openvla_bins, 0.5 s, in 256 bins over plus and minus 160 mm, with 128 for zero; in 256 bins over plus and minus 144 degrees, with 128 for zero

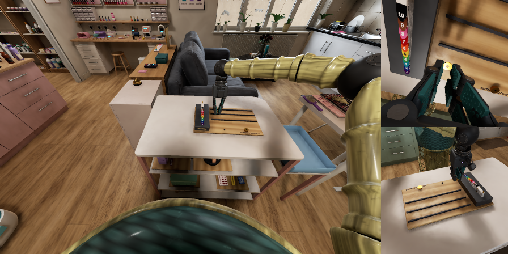R 163 -101 770, -1 88 48, 100 4 -5, 15. Camera 577, 0 -71 -70

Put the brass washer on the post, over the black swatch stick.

84 75 172 128 128 128 22
